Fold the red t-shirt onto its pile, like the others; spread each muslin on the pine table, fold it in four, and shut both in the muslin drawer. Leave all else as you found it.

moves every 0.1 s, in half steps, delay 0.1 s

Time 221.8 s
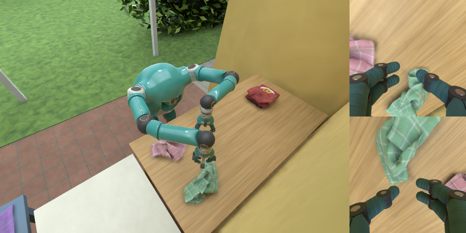C550 R538699343512599510402510519028t500477646i512522646m488522646e465660368 L546700384508599489598490482028t500523646i512478647m488478647e584651450

R472500514512518486500 L509520475502532500500
R474498516512518486500m500503500 L511520476502532500500
R474498514511518488500 L511518478504532499500
R474498514511516488500 L511520476504532499500
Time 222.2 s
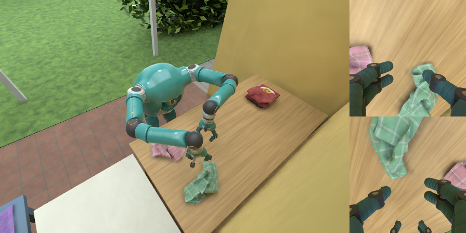C550 R532699346523596516407517533051t500465646i512534647m488534646e452662364 L548705379505599490591491459045t500532646i512469647m488469647e584656447

R474500514512516488500 L509520477504532499500
R474498514512518488500 L509520477502534500500
R474498514511518488500 L509518479502532500500
R474498514511516488500 L511520478504532499500
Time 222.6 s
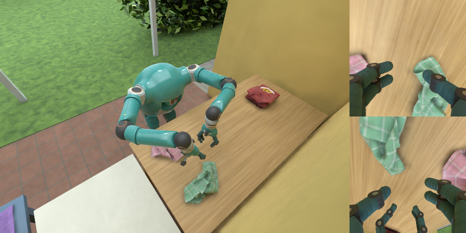C550 R527699349534592520414522546052t500465646i512534647m488534646e439664363 L550709374503600492578492437046t500532646i512469647m488469647e582659444

R474498516512516488500 L511520476504532499500
R474500514512518488500 L511520476504532499500
R474498514511518488500 L511520476502532500500
R474500516511516488500 L509520477502532500500
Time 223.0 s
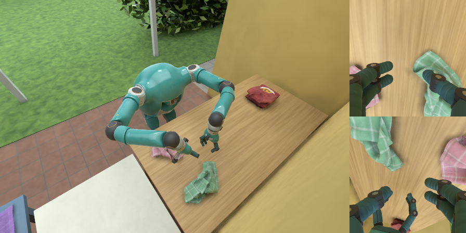C550 R522698352545587522423525559052t500465646i512534647m488534646e427666363 L552713369501600494560495421046t500532646i512469647m488469647e579663441

R474500516510516486500 L509518477504534499500
R474498514512518486500 L511518478504534499500
R474498514512518488500 L509520479502532500500
R474500516511516488500 L509520479502532498500
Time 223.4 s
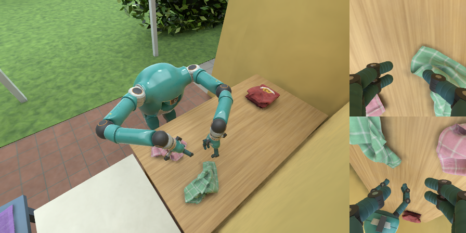C550 R516698355555580522434526571052t500465646i512534646m488534646e414667366 L555717364500600497539497408046t500532646i512469647m488469647e574666438

R474500516511516488500 L511520476504532497500
R474500514512516488500 L511520476504532499500
R476498513511516488500 L509518477502530500500
R485498508505510493500 L506512485502520500500
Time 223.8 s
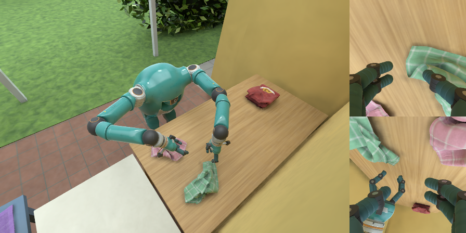C550 R511698358565573521446525580052t500465646i512534646m488534646e403667371 L557722360500600500516500401046t500532646i512469647m488469647e567670433

hold
hold
hold
L509508505498504500500t500496500i500504500m500505500
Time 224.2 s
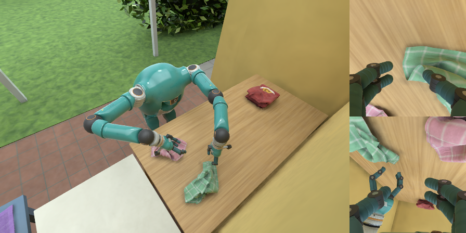C550 R509697359568571519451524583052t500465646i512534646m488534646e399666373 L558723358500600501507501400046t500532646i512469647m488469647e562671431

L515516508498508500500t500495500i500505500
L519522509498510500500t500495500i500505500m500505500
L515524508500510500500t500497499i500502499m500502499
L508524503500510500500t500492498i500506499m500507499
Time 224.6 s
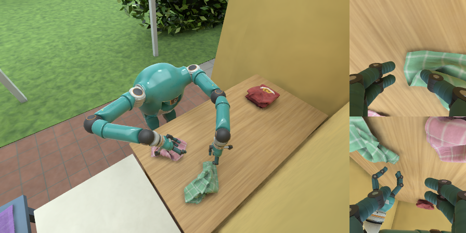C550 R509697359568571520450524583052t500465646i512534646m488534646e399666373 L560726359500600499502499400037t500528646i512473647m488474647e568672433

L504524499500508500500t500497499i500502499m500503499
L502526500500506500500t500492498i500506499m500506499
L500528500500504500500t500503501i500499501m500498501
L500528498500504500500i500498501m500497501
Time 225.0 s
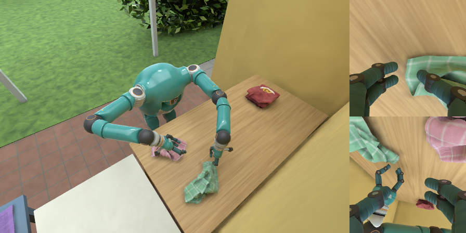C550 R509697359568571520450524583052t500465646i512534646m488534646e399666373 L562732360500600500496500400027t500522644i512478645m488478646e569675434

L500526498500504500500
L500518498
hold
hold
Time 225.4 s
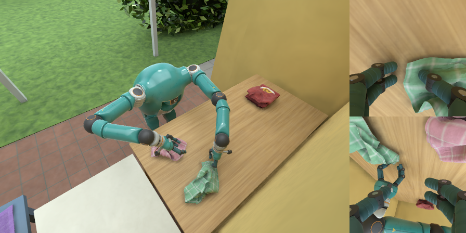C550 R509697359568571520450524583052t500465646i512534646m488534646e399666373 L561737359500600500494500400032t500525645i512476646m488476647e569678434

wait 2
L500502500
L500504500
L500504500
L500504500
